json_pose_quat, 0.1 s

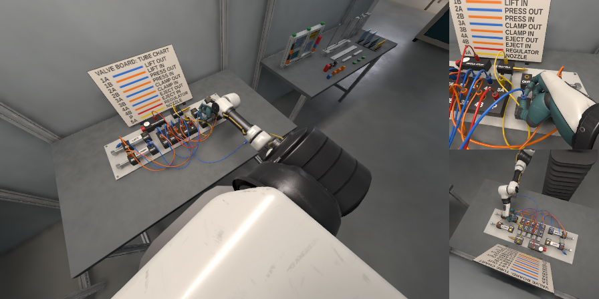R 530 -358 61, 19 54 -82, 94 -34 0, 3, tips 18 34 106, 18 58 109, 7 45 63, -10 43 56, -22 42 51. Base. Head -45 60. Camera 39 -52 695, 35 -35 -87, -71 -71 0
{"arm": {"position": [0.530, -0.358, 0.061], "rotation": [0.171, -0.781, -0.549, -0.245], "gripper": 0.003, "thumb": [0.018, 0.034, 0.106], "index": [0.018, 0.058, 0.109], "middle": [0.007, 0.045, 0.063], "ring": [-0.010, 0.043, 0.056], "little": [-0.022, 0.042, 0.051]}, "base": [0.000, 0.000, 0.000], "head": [-0.784, 1.047]}

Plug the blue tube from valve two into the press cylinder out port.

{"arm": {"position": [0.528, -0.357, 0.057], "rotation": [0.166, -0.785, -0.551, -0.232], "gripper": 0.000, "thumb": [0.019, 0.047, 0.100], "index": [0.021, 0.045, 0.102], "middle": [0.007, 0.045, 0.062]}}
